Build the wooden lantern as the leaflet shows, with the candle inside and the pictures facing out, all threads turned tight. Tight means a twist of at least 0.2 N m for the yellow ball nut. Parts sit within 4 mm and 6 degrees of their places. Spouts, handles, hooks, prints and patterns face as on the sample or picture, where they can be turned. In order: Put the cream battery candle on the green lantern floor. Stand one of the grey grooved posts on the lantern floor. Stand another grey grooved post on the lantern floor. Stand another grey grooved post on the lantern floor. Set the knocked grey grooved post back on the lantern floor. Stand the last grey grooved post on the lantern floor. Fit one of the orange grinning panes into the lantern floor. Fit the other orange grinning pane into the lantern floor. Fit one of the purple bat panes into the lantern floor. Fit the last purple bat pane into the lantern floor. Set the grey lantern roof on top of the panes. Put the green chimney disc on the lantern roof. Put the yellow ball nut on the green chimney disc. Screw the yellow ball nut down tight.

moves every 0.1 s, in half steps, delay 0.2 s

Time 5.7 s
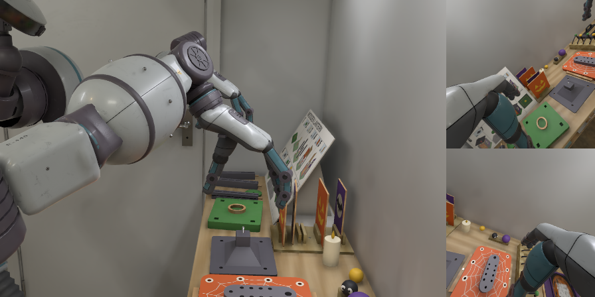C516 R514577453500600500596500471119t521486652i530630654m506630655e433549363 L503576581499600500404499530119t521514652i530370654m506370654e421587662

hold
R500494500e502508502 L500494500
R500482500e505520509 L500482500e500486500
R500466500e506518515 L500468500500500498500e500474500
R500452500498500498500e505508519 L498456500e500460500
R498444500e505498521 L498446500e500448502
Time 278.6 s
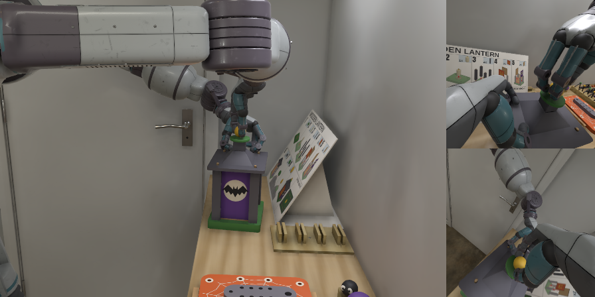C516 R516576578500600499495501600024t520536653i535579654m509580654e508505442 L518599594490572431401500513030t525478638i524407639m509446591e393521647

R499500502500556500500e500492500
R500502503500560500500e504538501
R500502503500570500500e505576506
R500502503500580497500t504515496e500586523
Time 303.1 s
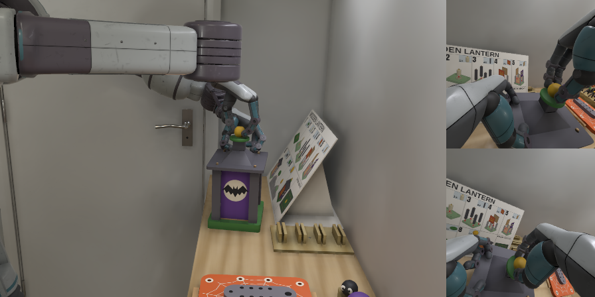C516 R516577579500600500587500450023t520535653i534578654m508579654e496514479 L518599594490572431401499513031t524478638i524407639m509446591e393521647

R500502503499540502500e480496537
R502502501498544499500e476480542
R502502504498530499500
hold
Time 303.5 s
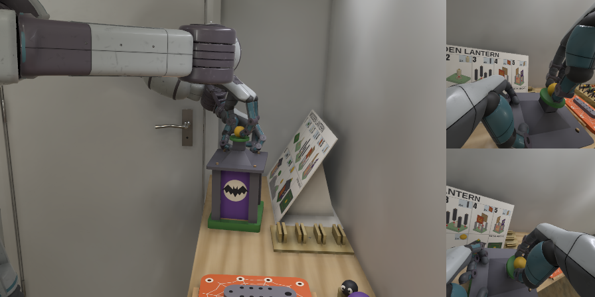C516 R516577579499600500574501432023t520535653i534578654m508579654e494515484 L518599594490572431401499513031t524478638i524407639m509446591e393521647

R502502501500504500500
hold
R502502501500500500500
Rt504520495i498491498m500489496
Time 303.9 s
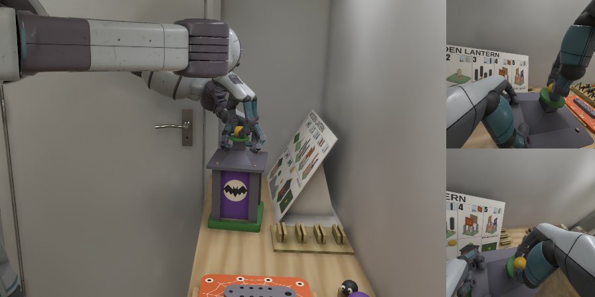C516 R516576579500600500564500423023t520535653i534578654m508579654e491513488 L518599595490572431401500513031t524478638i524407639m509446591e393521647

R502502501500498500500t501507499i499497499m500496499
R502502501500494500500t500499500i500500499m500501500e502490497
R502504501500492500500i500500499
R500502500500488500500t500499500i500501500
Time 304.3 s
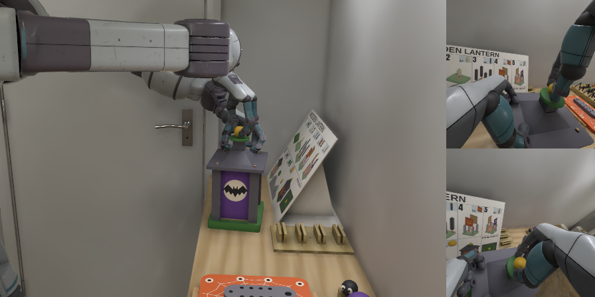C516 R516577579500600500565500424025t520534653i534579654m508580655e492513487 L518599595490572431401500513031t524478638i524407639m509446591e393521647

R500502500500476500500m500500499
R500502500500462500500t500497500i500503500m500503500
R501502498500442500500t500494500i500507500m500507500
R501502498499422502500t501494500i500508500m501508500
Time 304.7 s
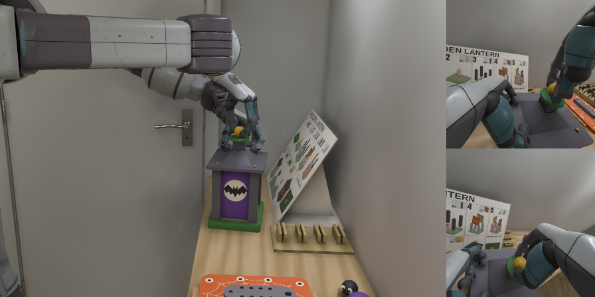C516 R516577579500600500575500433028t520533653i534581654m508582654e493511485 L518599595491572431401500513031t525478638i524407639m509446591e393521647

R502500497500406503500t501498500i500505500m501504500e544506405
R502500497500396503500i500501500e544536388
R502502497502390501500m500499500
R504498498504390501500
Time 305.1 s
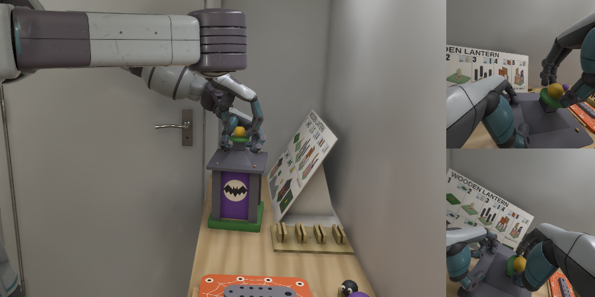C516 R515577579500600499599500487041t521527653i534588654m509589654e500509471 L518599594491572431401500513031t525478638i524407639m509446591e393521647

R503500500503394502500e524502398
R503502500503400502500
R504500501503412502500
R504502501503424502500e506500455
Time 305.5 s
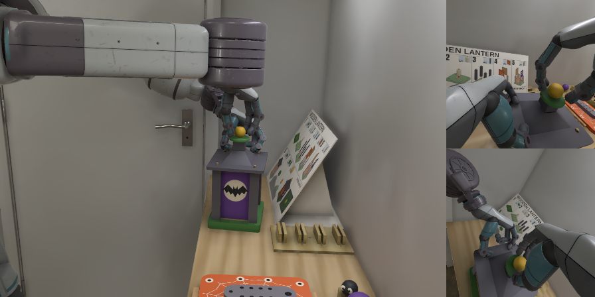C516 R515577578501600498579501561040t521528653i534588654m509588654e506513450 L518599594490572431401500513031t525478638i524407639m509446591e393521647

R503500502502430504500e505472474
R504498501502432504500e504466485
R503500502502434504500
R504500501500436503500e500528503
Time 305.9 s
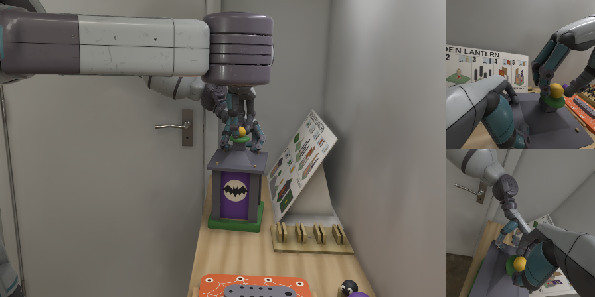C516 R515577578501600499528501596040t521528653i534588654m509588654e508509440 L518599594490572431401500513031t525478638i524407639m509446591e393521647

R504502501500436503500
R505500504500434503500
R503502502500432503500
R502500504500428503500e486538555
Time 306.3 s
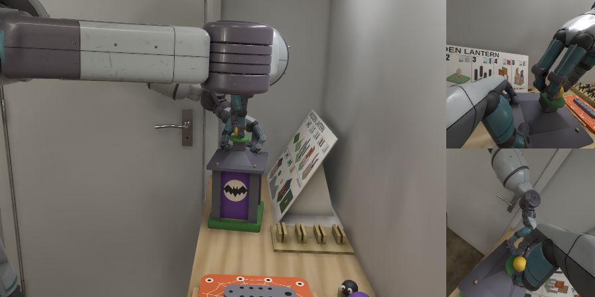C516 R516577578501600500487500599040t521528653i534588654m509588654e508514440 L518599594490572431401500513031t525478638i524407639m509446591e393521647

R503502502499422502500
R502500504497414500500
R500504503497404500500e464502618
R500502503497396500500
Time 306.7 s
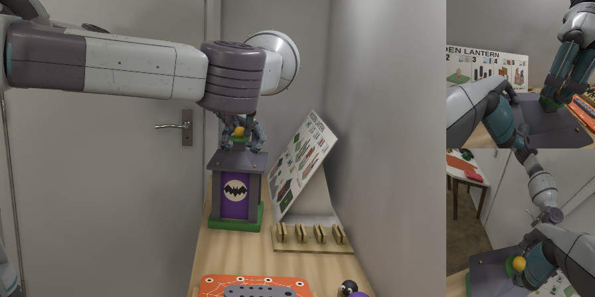C516 R516576578500600501437500578040t521528653i534588654m509588654e505523451 L518599594490572431401500513031t525478638i524407639m509446591e393521647

R500500503497404500500e447468638
R498500503496424502500
R502496501496452499500
R500502500496480499500
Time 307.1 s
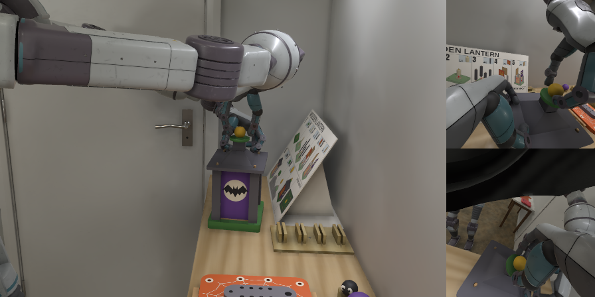C516 R516577579499600502402499519040t521528653i534588654m509588654e497521476 L518599594490572431401500513031t525478638i524407639m509446591e393521647

hold
hold
hold
R502500501498502499500t500503500i500498500m500497500
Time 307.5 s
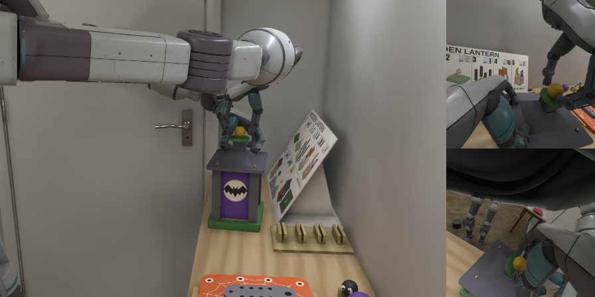C516 R516577579499600500400499504040t521528653i534588654m509588654e492519486 L518599594490572431401500513031t525478638i524407639m509446591e393521647

R502500501500504500500t500504500i500496500m500495500
R503502500500508500500t500504500
R501502498500510500500t500504500i500496500m500495500
R503502500500518500500t500504500i500496500m500495500e516500472
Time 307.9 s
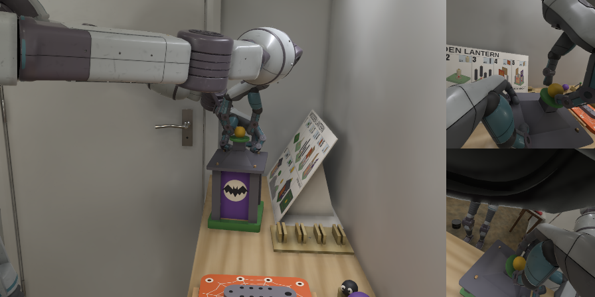C516 R516576579500600500400500506033t521531653i534585654m509584654e492519485 L518599594490572431401500513031t525478638i524407639m509446591e393521647

R502502501500532500500i500496500m500501500
R503502500500552500500t500499500i499496500m500501500
R503502500502570501500t500503499i499499500m500497499e540512403
R503502500502580501500t501513497i499496499m500492498
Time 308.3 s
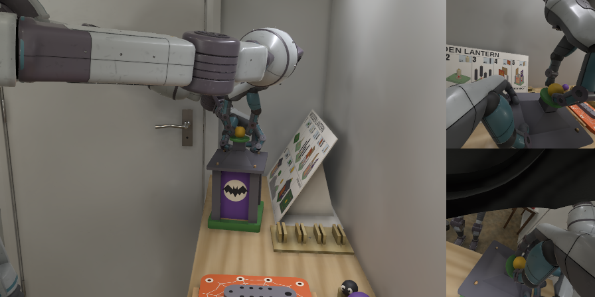C516 R516577579500600499403501525028t521534653i534581654m509582655e496519480 L518599594491572431401500513031t525478638i524407639m509446591e393521647

R501502498502580501500t502521494i498491497m499489496
R500502500503570502500t502521494i498489497m499489496e528498409
R500500500504556501500t502521494i498489497m499488496
R502500501503532500500m500489496
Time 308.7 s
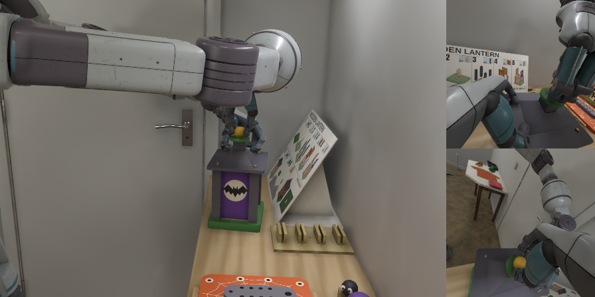C516 R516577578500600498431501572024t521536653i533580654m509580654e503521460 L518599594491572431401500513031t525478638i524407639m509446591e393521647

hold
R500502503502502501500
hold
R502502501500502500500t502524492i499488496m499488495
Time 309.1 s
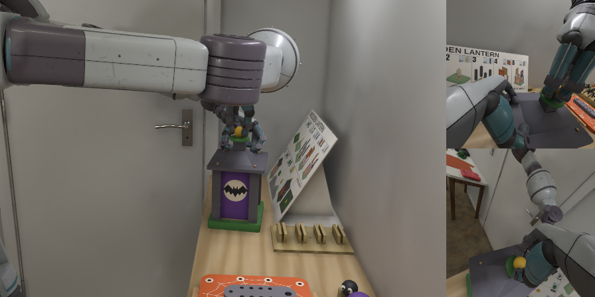C516 R516577578500600500446500584023t521536653i533580654m509580654e506519451 L518599594491572431401500513031t525478638i524407639m509446591e393521647

R502502501500514500500t502525492m499487495
R502500501500528500500i498487496e506480475
R502502501500546500500t503526492i498488496e510456463
R502502501500558500500
